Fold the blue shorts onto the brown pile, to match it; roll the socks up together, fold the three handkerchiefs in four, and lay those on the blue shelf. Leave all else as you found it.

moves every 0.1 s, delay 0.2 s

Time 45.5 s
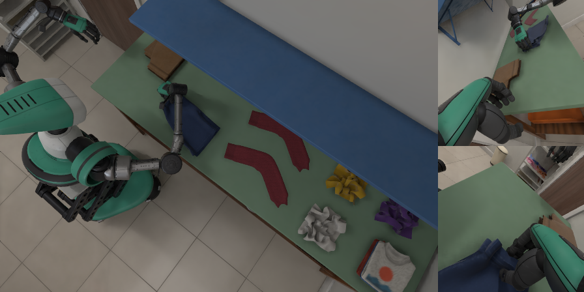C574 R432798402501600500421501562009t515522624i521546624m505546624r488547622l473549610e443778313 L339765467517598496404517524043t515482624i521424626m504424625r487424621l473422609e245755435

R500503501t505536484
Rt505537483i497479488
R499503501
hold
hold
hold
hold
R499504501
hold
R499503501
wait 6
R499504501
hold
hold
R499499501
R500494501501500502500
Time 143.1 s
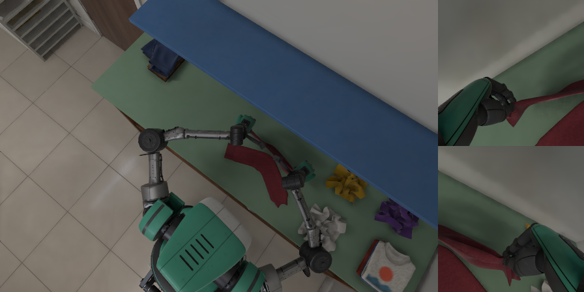C574 R582774299501600500582500557000t516540624i522551626m503548626r487547622l472549610e590765216 L529773348500600500453500412000t516442620i522430625m504433624r487435622l472432609e433738327

R491502487e503493490 L491502487
R495502493 L495501493
hold
hold
hold
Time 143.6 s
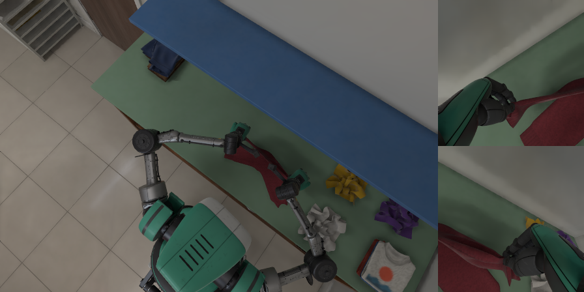C574 R578775292500600499582500557000t516540624i522551626m503548626r487547622l472549610e592762209 L524774341500600500453500411000t516442620i522430625m504433624r487435622l472432609e427738327

hold
R500499499
L500500499
hold
hold
L500500500
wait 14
R499504499 L500504499
R498509498500501501500e502498494 L499509498
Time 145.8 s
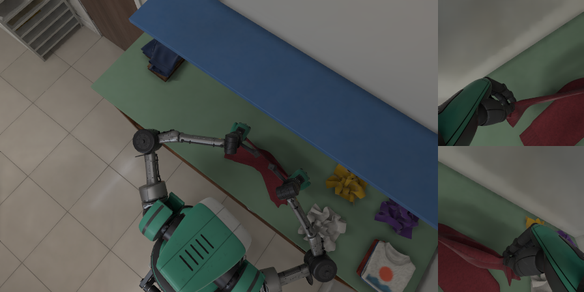C574 R578775292500600499582500557000t516540624i522551626m503548626r487547622l472549610e592762209 L524774341500600500453500412000t516442620i522430625m504433624r487435622l472432609e428738327

R496514496e503496491 L497514497
R495516495e503500491 L496517495500501499500
R494518494501500500500e502506492 L495518494
R494518493 L494517493
R493516491 L494516491
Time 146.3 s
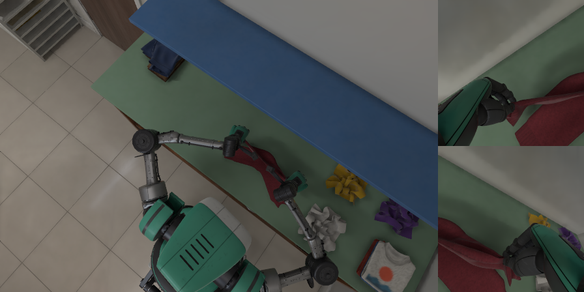C574 R576781291499600499583501556000t516540624i522551626m503548626r487547622l472549610e593761206 L523781339500600500453500412000t516442620i522430625m504433624r487435622l472432609e426740327

R492515489 L493516490
R491514489 L491515488
R490514488 L490513487
R490512487 L490512486499500501500
R490510487499500501500 L490511486
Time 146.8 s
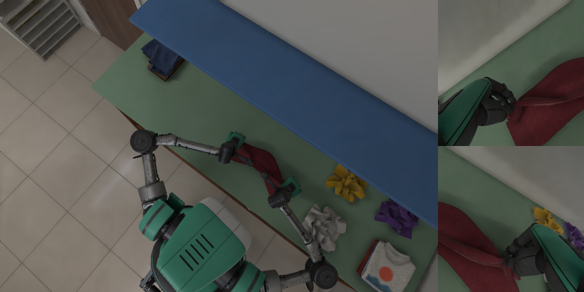C574 R572789286500600500583500556000t516540624i522551626m503548626r487547622l472549610e594765202 L519789334501600500453500412000t516442620i522430625m504433624r487435622l472432609e423743328

R490509487498500502500 L490510486498500501500
R490508486497500503500 L489509486497500502500e494500499
R491507487498500503500 L490507487496500502500
R492505489498500503500 L491505488497500502500
R494503491 L493504490497500501500
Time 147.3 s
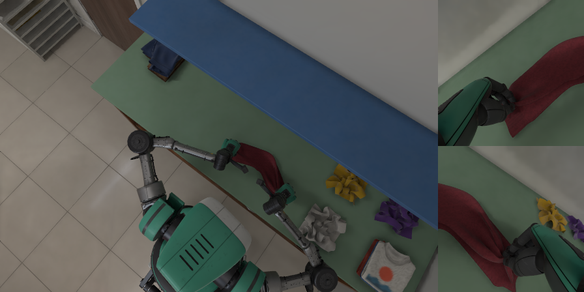C574 R566795279496600498583504556000t516540624i522551626m503548626r487547622l472549610e594768198 L514795327498600496453496412000t516442620i522430625m504433624r487435622l472432609e419745327

R495501494499500502500i496473486 L495502494498500501500
R497501497 L497501497
hold
hold
hold
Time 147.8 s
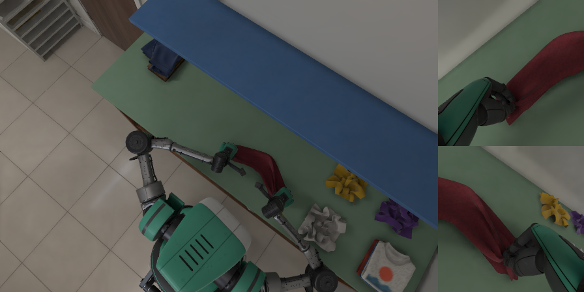C574 R564796276494600496583507556000t516541624i522552626m503548626r487547622l472549610e595768196 L511796324497600494453493412000t516442620i522430625m504433624r487435622l472432609e418746327

Rt504536480i497478489m502492494r500503501l499503500 Lt504479486i498519494m500506498r500498500l500499501
Rt501512493i499498498m501509499r499512502l497513502 Lt501503499i498508498m500499500r500493500l500494501
Rt500483500i500522501m500524500r499529501l498527501 Lt500533505i499495500m500490501r500489500l500488500
Rt499469501i499527500m500526501r500531500l501528500 Lt500538504i499489500m500487501r500489500l500488499
Rt499466501i499524498m500526499r501521499 Lt500538503i500487501r500491500l500492499
Rt500482500i500513498m500514499r501510498l502510498 Lt499520500i500493500
Rt500496499i500505499m500506499r501503499l501505499 Lm500499500
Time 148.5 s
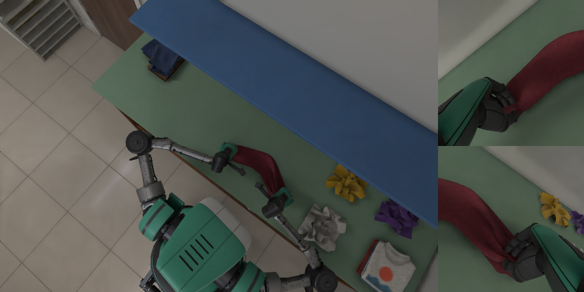C574 R564796276494600496583507556038t515521625i521574627m504573626r486577623l471577611e595768196 L511796324497600494453493412035t516473625i521424625m504422625r487423622l472420609e418746327

Rt500501500l501503499 Lt500502500
hold
hold
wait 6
R501489498500498499500e501488498 L501488499500503500500
R502478497500495499500e502479494 L502477500500506499500
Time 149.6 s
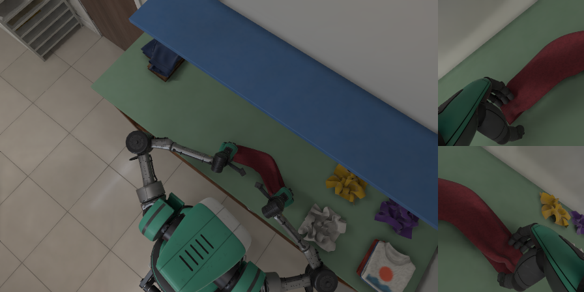C574 R564796276494600496583507556056t515512624i521582625m504582625r488582622l472584609e595768196 L511796324497600494453493412052t515487625i521420625m504420625r487419622l472418609e418746327

R503472495500492499500e502480490 L503473500501510499500
R505474493500491500500e501487487 L505476500501513499500
R507479492500490500500 L507481500501515499500
R508482491500489500500 L509485500500516499500
R508485490500489500500 L509488499500517499500
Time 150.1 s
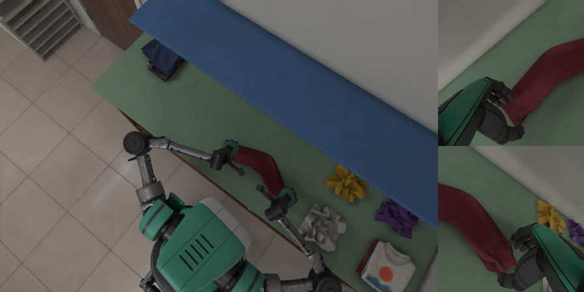C574 R566785274495600496576506565056t515512624i521582625m504582625r488582622l472584609e595761191 L513786324497600495440494421052t515487625i521420625m504420625r487419622l472418609e416744326

R509486489500489500500 L510489499500516499500e501497499
R509488487500489500500 L511490499501516499500
R510489486500490500500 L512490499501516498500
R510490486500490500500 L512491498501516498500
R511491487500489500500 L513492498500516498500
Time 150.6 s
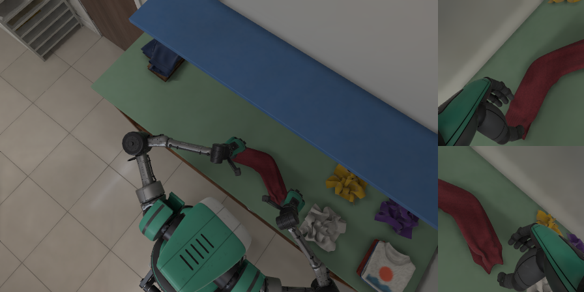C574 R570779269496600495563506577056t515512624i521582625m504582625r488582622l472584609e595760182 L518780323496600497421495439052t515487625i521420625m504420625r487419622l472418609e416743326

R511492486500489500500 L513494498500517499500
R511493486500490500500 L513494497501517499500
R511493485500490500500 L513495496501516499500
R511494485500489500500 L513496496500516499500
R512494485501489500500 L514496496500516498500e509499502
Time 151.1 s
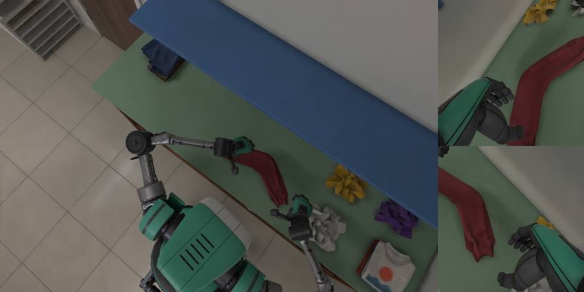C574 R576774261498600494546506589056t515512624i521582625m504582625r488582622l472584609e592760167 L525776322498600499405498468052t515487625i521420625m504420625r487419622l472418609e420744328

R511495486501490500500 L513497495501516498500
R511495486500490500500 L512498493501516498500
R510497486500490501500 L512499493500516499500
R510497487500490501500 L512499493500516499500
R510496487500490500500 L512499491500516499500
